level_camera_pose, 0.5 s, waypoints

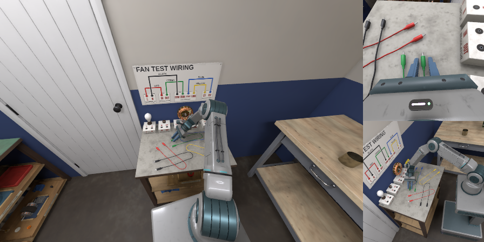R -62 752 622, -67 70 -25, -35 0 94, 24. Base. Head -16 42. Camera 771, 0 67 74, 100 0 0
R484688406433570475465500594024 B500500500 E500500

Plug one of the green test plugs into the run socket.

R484689406433570475465500594000 E500499
